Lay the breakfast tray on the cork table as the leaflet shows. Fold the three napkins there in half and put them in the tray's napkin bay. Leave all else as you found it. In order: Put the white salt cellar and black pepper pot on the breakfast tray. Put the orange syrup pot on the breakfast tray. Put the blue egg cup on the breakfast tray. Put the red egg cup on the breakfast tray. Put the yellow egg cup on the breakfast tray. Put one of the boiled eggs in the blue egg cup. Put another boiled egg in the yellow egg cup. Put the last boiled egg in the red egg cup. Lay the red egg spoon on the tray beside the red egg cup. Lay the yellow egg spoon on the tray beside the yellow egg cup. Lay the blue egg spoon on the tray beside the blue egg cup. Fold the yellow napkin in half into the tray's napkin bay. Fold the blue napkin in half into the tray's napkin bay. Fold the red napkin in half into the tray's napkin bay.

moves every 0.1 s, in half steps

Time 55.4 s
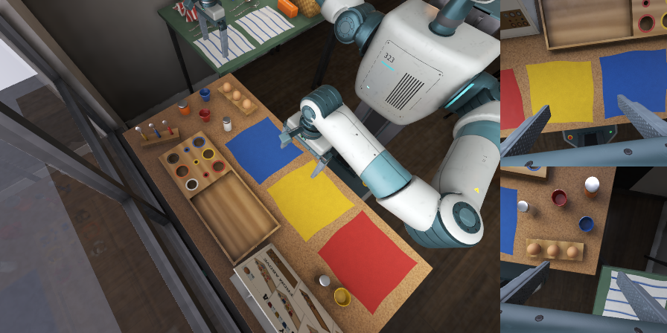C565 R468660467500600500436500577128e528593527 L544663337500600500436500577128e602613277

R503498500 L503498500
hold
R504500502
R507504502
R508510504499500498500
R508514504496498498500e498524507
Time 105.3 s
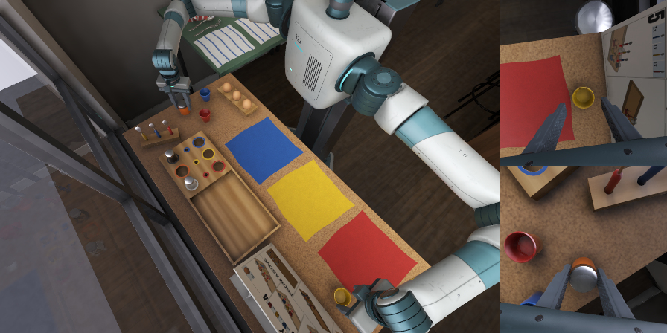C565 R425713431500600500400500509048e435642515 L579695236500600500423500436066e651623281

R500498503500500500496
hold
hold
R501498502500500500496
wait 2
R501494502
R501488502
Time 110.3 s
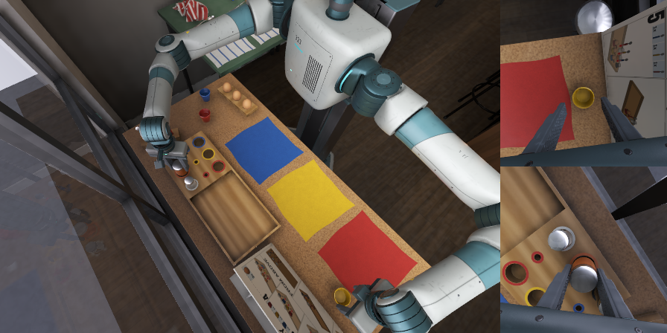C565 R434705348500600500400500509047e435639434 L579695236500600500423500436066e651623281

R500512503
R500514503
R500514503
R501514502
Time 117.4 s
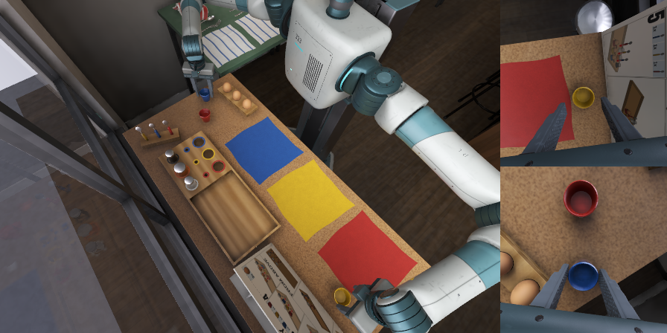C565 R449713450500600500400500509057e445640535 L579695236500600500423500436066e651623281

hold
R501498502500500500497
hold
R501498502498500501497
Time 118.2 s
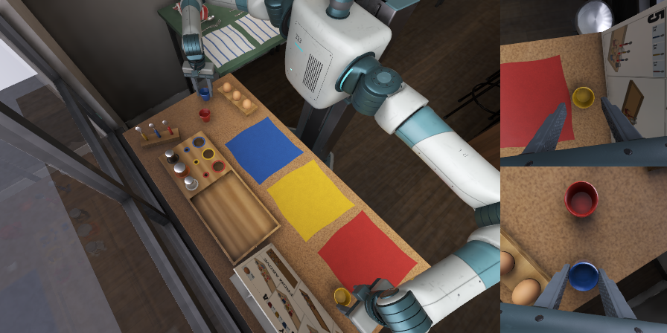C565 R449712450500600500400500509052e445639535 L579695236500600500423500436066e651623281

R501452502500500500497
R501436502
R500424490e485470484
R501420472e473470465
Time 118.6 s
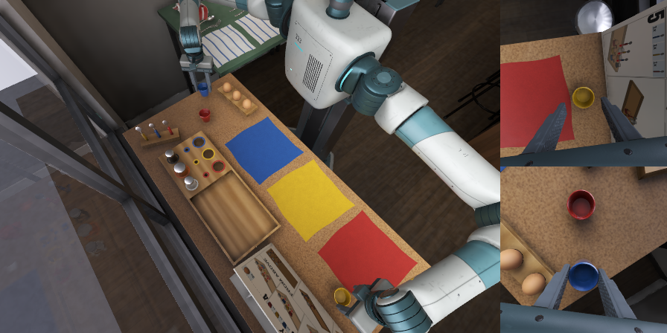C565 R449702450500600500400500509052e445636535 L579695236500600500423500436066e651623281

R501434442
R501458416
R499480397
R499492390
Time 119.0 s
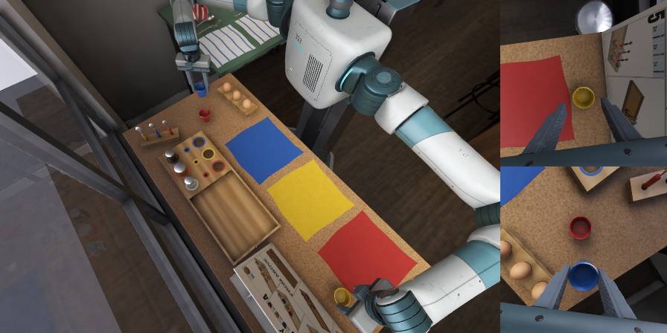C565 R449694438500600500400500509052e437634521 L579695236500600500423500436066e651623281

R499496387
R499498387
R499496387
R499496387e473500379
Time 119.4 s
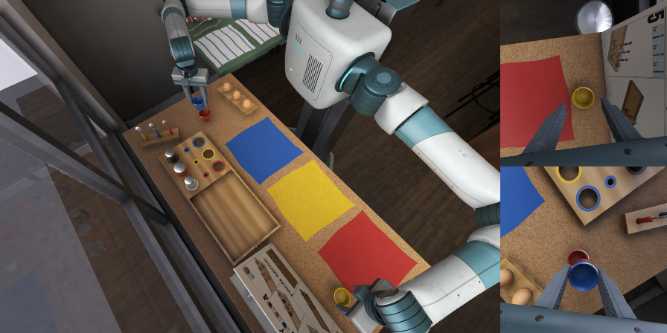C565 R448694418500600501400500509052e429637500 L579695236500600500423500436066e651623281

R499496387
R499496387498502501500
R499496387
R499498390
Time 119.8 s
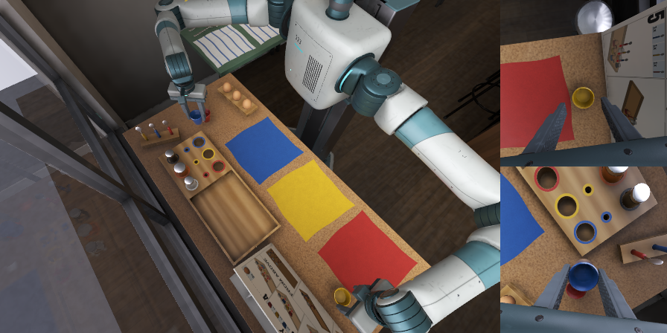C565 R448693399500600501400500509052e426636480 L579695236500600500423500436066e651624281

R500510404
R500526424
R500540450
R499546473
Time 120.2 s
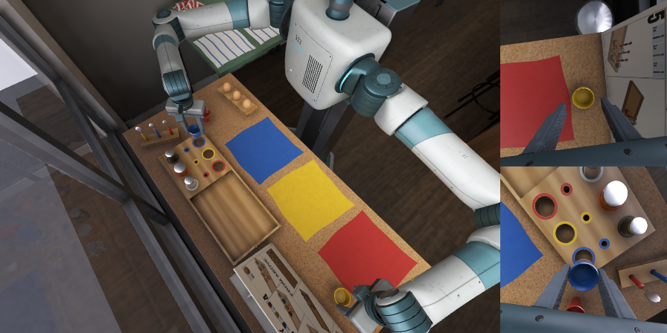C565 R448697385500600501400500509052e427639466 L579695236500600500423500436066e651624281

R499540488
R500528497
R501518502
hold
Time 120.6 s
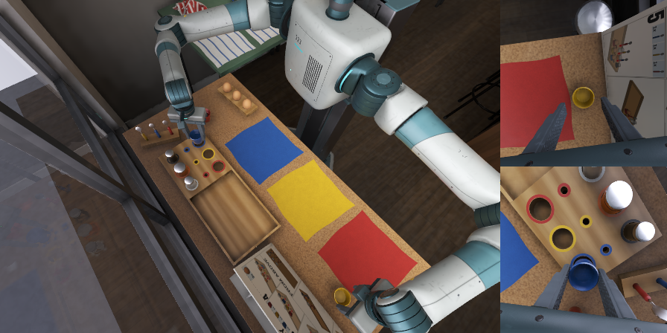C565 R448703383500600500400500509052e428642465 L579695236500600500423500436066e651624281

hold
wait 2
R502500503
R502502503
R502506503
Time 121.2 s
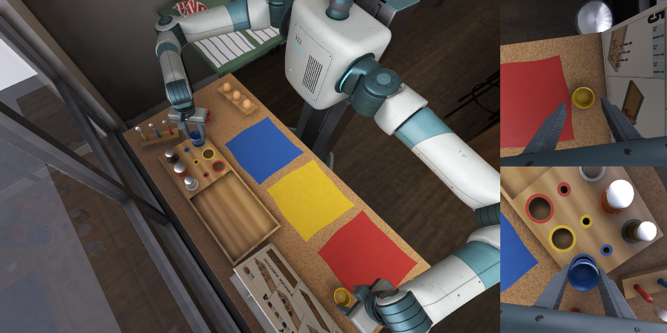C565 R448704383500600500400500509052e428643465 L579695236500600500423500436066e651624281

R501508504
R500510503
R500510503
R501512502
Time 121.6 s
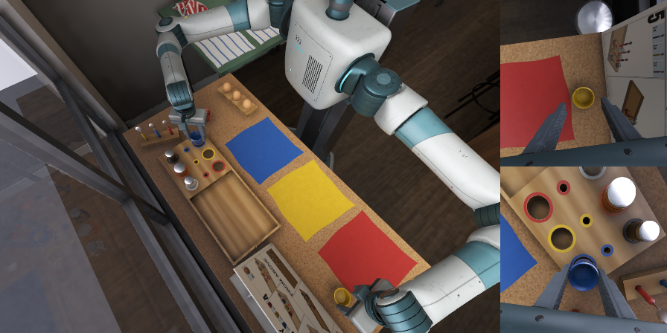C565 R448705383500600500400500509052e428644466 L579695236500600500423500436066e651624281

R501514502
R501516502
R500516503
R500516503
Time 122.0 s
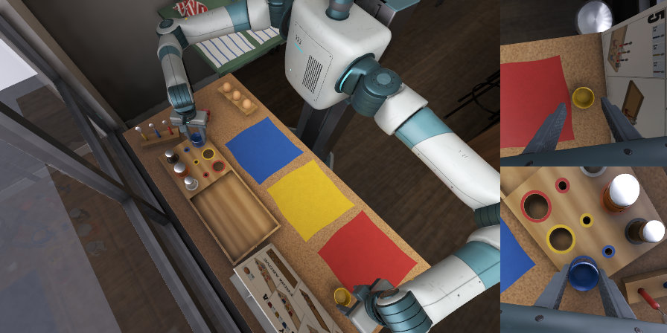C565 R448708383500600500400500509052e428645466 L579695236500600500423500436066e651624281

R500514503
R501510502
R501508502
hold
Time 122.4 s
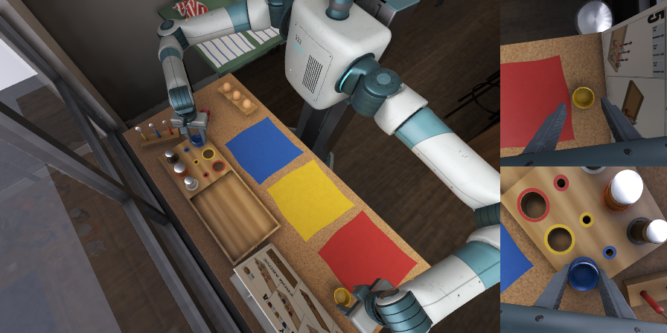C565 R448710383500600500400500509052e428647466 L579695236500600500423500436066e651624281

hold
hold
hold
R502498503500500500518
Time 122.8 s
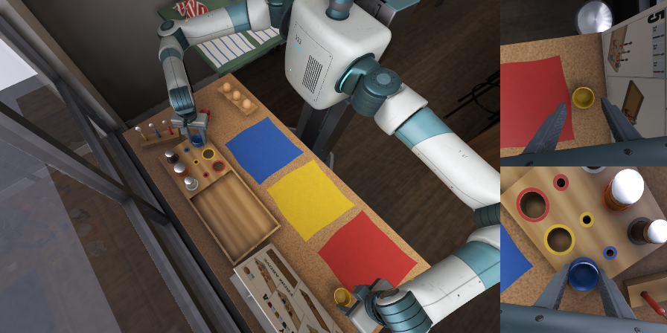C565 R448711383500600500400500509053e428647466 L579695236500600500423500436066e651624281

hold
hold
R500498503
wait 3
R501494502
R501486502
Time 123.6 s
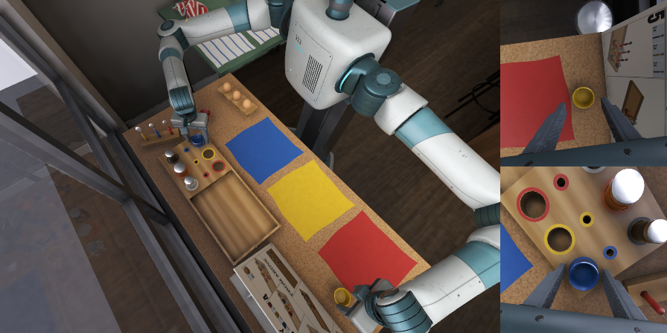C565 R448711383500600500400500509070e428647466 L579695236500600500423500436066e651624281

R501470502
R501456504
R500438510
R503428520
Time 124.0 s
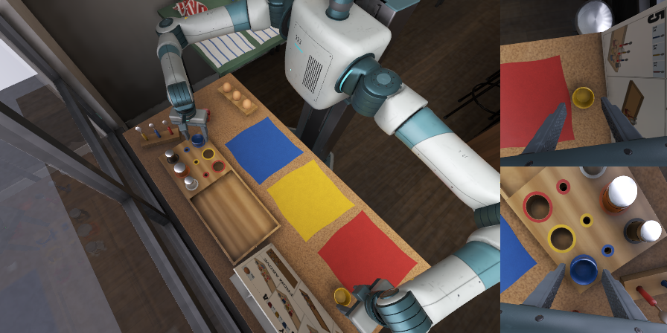C565 R448705383500600500400500510070e428644466 L579695236500600500423500436066e651624281

R504440545e491460537
R509460571e493474560
R509482591
R511494600
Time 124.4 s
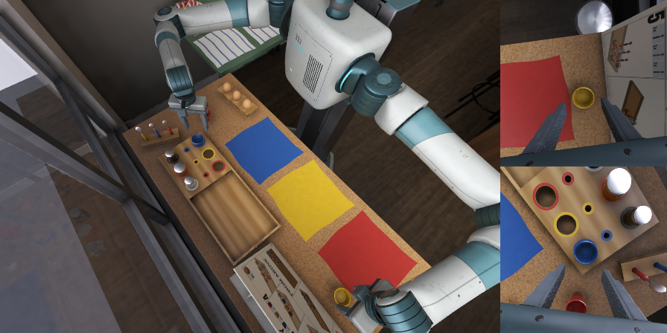C565 R449697393499600500400500509070e427639475 L579695236500600500423500436066e651623281

R511502603
R511506603
R511512600
R509520594
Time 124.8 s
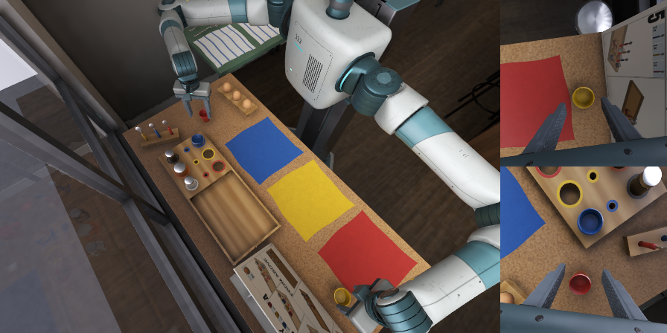C565 R450698409499600500400500509070e428639491 L579695236500600500423500436066e651623281

R507542572
R506560548
R504568525
R501562512
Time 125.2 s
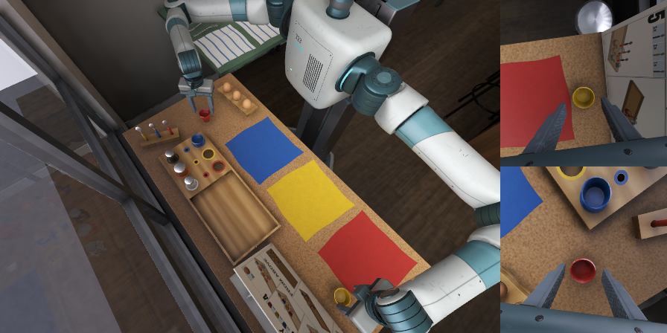C565 R452706419500600500400500509070e431643501 L579695236500600500423500436066e651623281

R501544504
R501528502
R501516502
hold
